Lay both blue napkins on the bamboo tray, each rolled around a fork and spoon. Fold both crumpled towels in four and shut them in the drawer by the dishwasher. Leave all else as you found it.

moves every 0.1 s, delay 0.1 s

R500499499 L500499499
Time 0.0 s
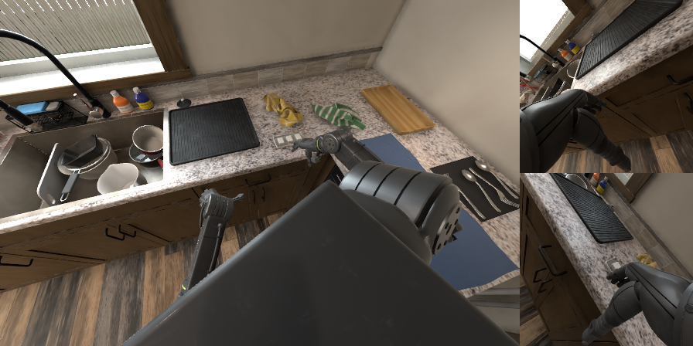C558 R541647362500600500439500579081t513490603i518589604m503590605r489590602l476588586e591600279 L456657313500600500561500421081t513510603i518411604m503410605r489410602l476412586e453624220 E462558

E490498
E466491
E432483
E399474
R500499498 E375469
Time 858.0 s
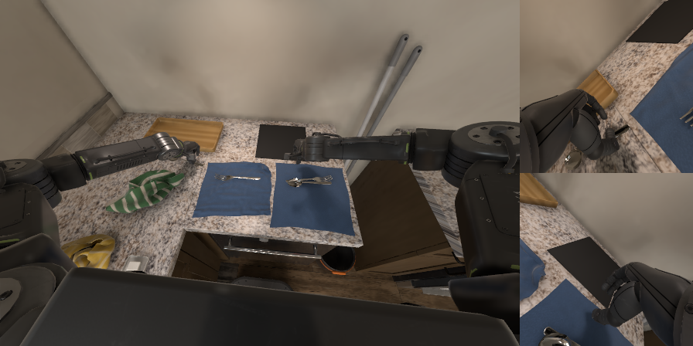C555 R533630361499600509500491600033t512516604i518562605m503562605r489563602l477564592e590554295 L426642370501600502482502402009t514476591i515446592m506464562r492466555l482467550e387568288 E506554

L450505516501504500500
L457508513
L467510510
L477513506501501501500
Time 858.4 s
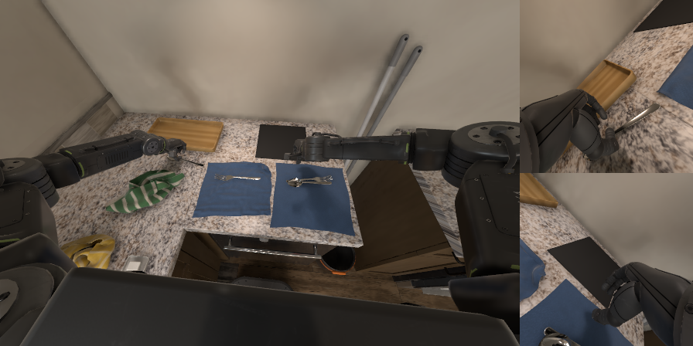C555 R533630361499600509500491600033t512516604i518562605m503562605r489563602l477564592e590554295 L410644376502600503477503403009t514476591i515446592m506464562r492466555l482467550e387567288 E506554

L487512503
L494508501
hold
hold
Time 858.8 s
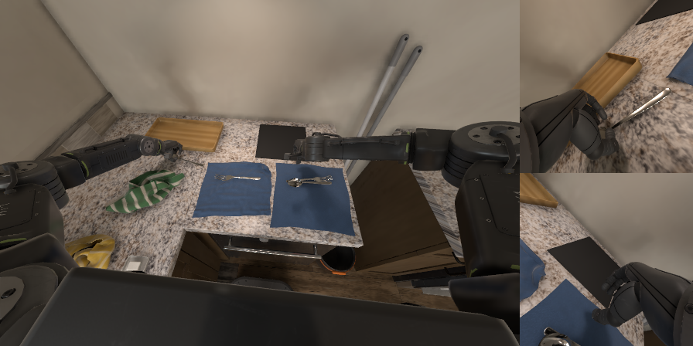C555 R533630361499600509500491600033t512516604i518562605m503562605r489563602l477564592e590554295 L405648378501600503477503403009t514476591i515446592m506464562r492466555l482467550e388570288 E506554

hold
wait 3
L503498498
hold
hold
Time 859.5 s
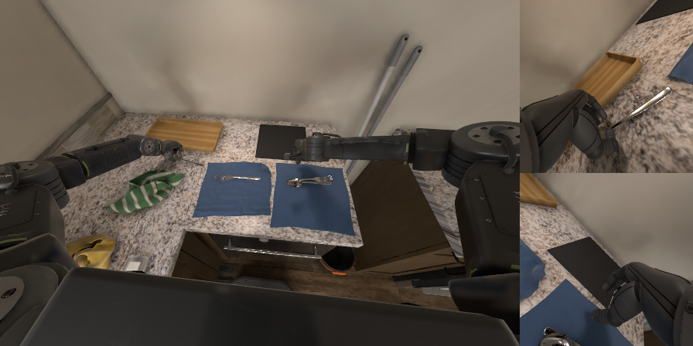C555 R533630361500600509500491600033t512516604i518562605m503562605r489563602l477564592e590554295 L405648378501600503477503403009t514476591i515446592m506464562r492466555l482467550e388570289 E506554

hold
hold
L501500499t500499500
L501502500500501500500i500501500
L501506501499502500500
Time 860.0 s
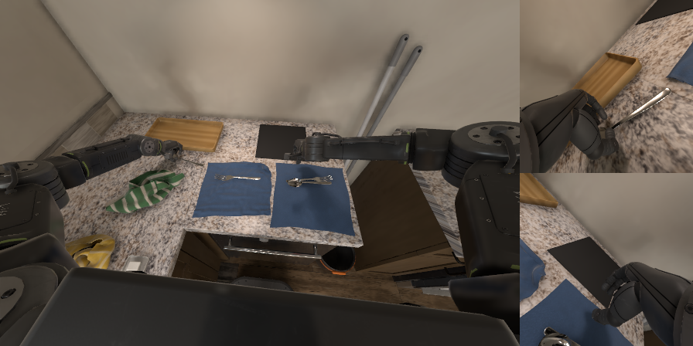C555 R533630361499600509500491600033t512516604i518562605m503562605r489563602l477564592e590554295 L405648378501600503477503403009t514476591i515446592m506464562r492466555l482467550e388570289 E506554

L500508501
L500510500
L500509500500501501500
L501509500
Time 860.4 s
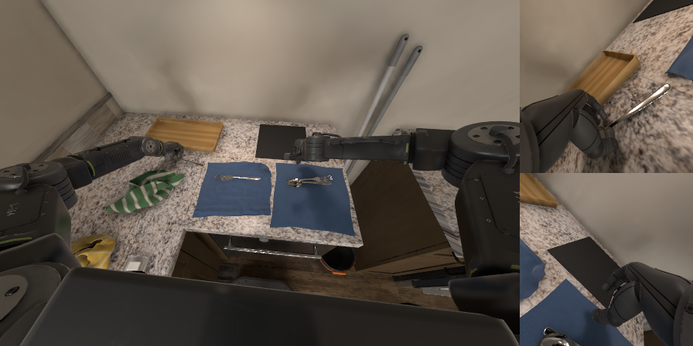C555 R533630361499600509500491600033t512516604i518562605m503562605r489563602l477564592e590554295 L405651378501600502475502403008t514475591i515446592m506464562r492466555l482467550e390572290 E506554

L501508499
L501506499
L501504499
hold
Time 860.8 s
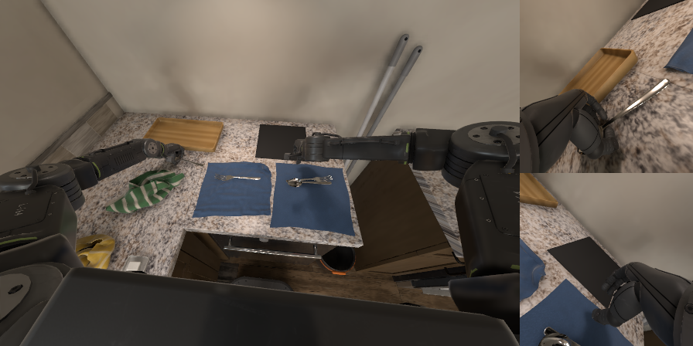C555 R533630361499600509500491600033t512516604i518562605m503562605r489563602l477564592e590554295 L405654379500600502474502403008t514475591i515446592m506464562r492466555l482467550e392574290 E506554

hold
L501499498
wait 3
Lt500496500i500503500
Lt500498499i500503499
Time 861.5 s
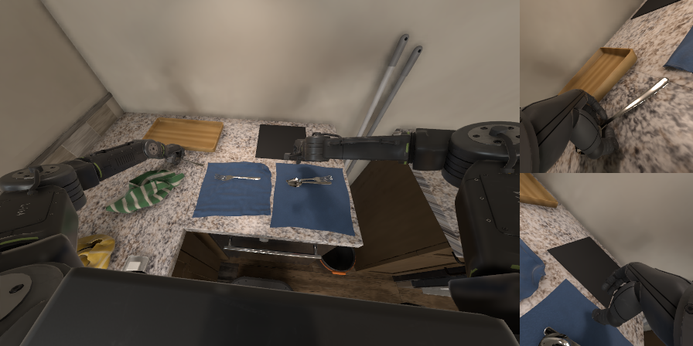C555 R533630361499600509500491600033t512516604i518562605m503562605r489563602l477564592e590554295 L405655379500600502474502403008t514475591i515446592m506464562r492466555l482467550e392575291 E506554

Lt500499500i500502500
Lt500501499i500501499
Lt500499499i500503499m500500499r500500499l500500499
Lt500499500i500501500m500500501r500500501l500500501
Lt500499500i500503499m499500500r499500500l500500499
Lt500499501i500499501m500500501r500500501l500500501
Lt500496501i500504501
Li500504501
